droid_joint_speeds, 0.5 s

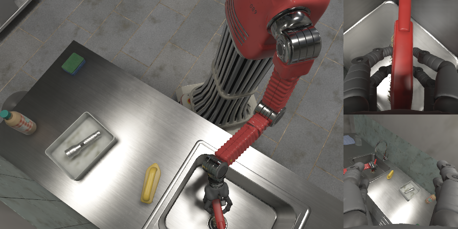R joints 78 31 -21 106 105 -78 66, 446 -65 1573, 18 95 -26, 94 -9 33, 126, tips 18 -74 147, 18 74 147, -18 74 147, -18 -74 147. L joints -4 12 33 98 -21 -79 149, 302 655 885, 0 64 -77, 100 -1 0, 29, tips 18 26 146, 18 -19 146, -18 -14 144, -18 16 145. Torso joints 613. Camera 487 615 2107, -7 -31 -95, -98 21 0

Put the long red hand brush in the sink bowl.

[0.01, 0.00, 0.00, -0.01, 0.00, 0.00, 0.00, 0.00, 0.000, 0.000, 0.000, 0.000, 0.000, 0.000, 0.000, 0.000, 0.000, 0.000, 0.000, 0.000, 0.07, 0.07, 0.17, -0.58, -0.06, 0.40, 0.20, 0.88, 0.000, 0.000, 0.000, 0.000, 0.000, 0.000, 0.000, 0.000, 0.000, 0.000, 0.000, 0.000, -0.002]
